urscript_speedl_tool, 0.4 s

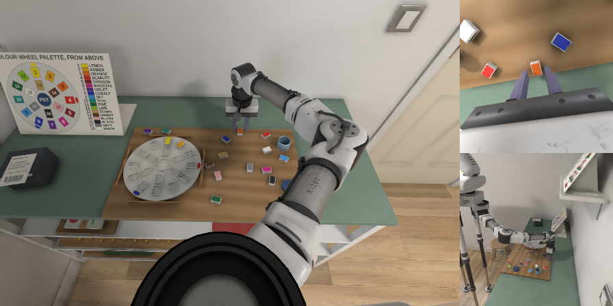R 41 618 593, -1 100 1, -100 -1 0, 33. Base. Head -7 53. Camera 668, 0 80 60, 100 0 0

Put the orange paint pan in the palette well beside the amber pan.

speedl(in_tool([0.000, 0.005, 0.035, 0.01, 0.00, -0.06]), a=5)
rq_move(179)
set_base([0.000, 0.000, 0.000])
set_head([0.00, 0.00])
